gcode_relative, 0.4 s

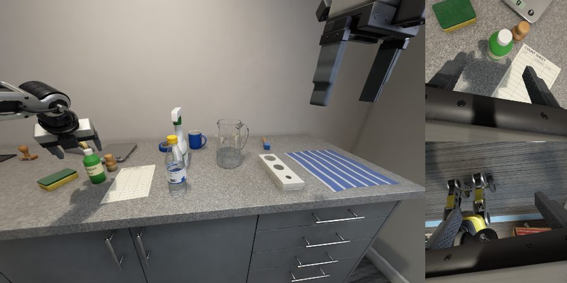R 265 -305 646, 0 0 -100, 0 -100 0, 110. L 671 222 456, 54 14 -83, 24 -97 0, 86. Base. Head -21 23. Camera 128 -33 666, 86 -33 -39, -36 -93 0

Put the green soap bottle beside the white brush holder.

M100 (base) 17.3 0.0 -0.5
